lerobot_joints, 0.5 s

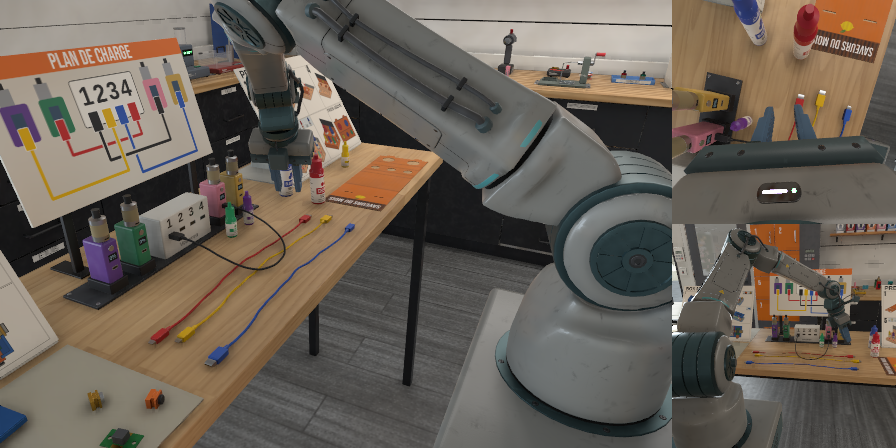R joints -10 57 -57 92 47 39 13, 595 -325 83, 13 -38 -92, -95 -32 0, 28. Torso joints 551. Base. Camera 114 460 427, 39 -82 -42, -90 -43 0
{"j1.pos": -10.1, "j2.pos": 56.9, "j3.pos": -57.2, "j4.pos": 91.5, "j5.pos": 46.6, "j6.pos": 39.0, "j7.pos": 13.4, "grip.pos": 26, "t1.pos": 551.0, "forward.pos": 0.0, "left.pos": 0.0, "turn_left.pos": 0.0}

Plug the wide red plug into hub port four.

{"j1.pos": -10.2, "j2.pos": 63.1, "j3.pos": -62.0, "j4.pos": 89.3, "j5.pos": 48.2, "j6.pos": 45.1, "j7.pos": 28.5, "grip.pos": 26, "t1.pos": 550.9, "forward.pos": 0.2, "left.pos": 0.0, "turn_left.pos": 0.0}
